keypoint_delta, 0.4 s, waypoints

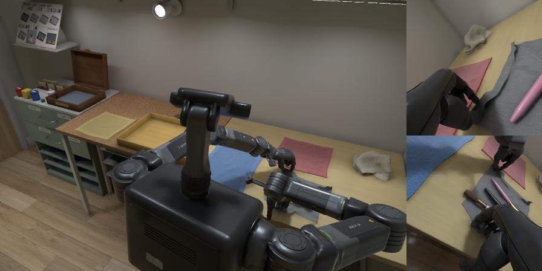R 261 831 756, -5 99 -10, 48 11 87, 62, tips 15 9 124, 21 84 126, 4 89 126, -12 84 121, -28 87 109. L 389 831 1005, 33 94 8, -92 34 -21, 3, tips 16 -34 125, 16 -59 126, 6 -43 75, -10 -40 66, -21 -39 60. Base. Camera 1602, 0 54 84, 100 1 0

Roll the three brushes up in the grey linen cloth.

R500506498505499509490499482t500500500i500499500m500489500r500500500l500499500 L501504500492502498502499500t498505501i500500500m500500499r500501500l500500500 B500500500
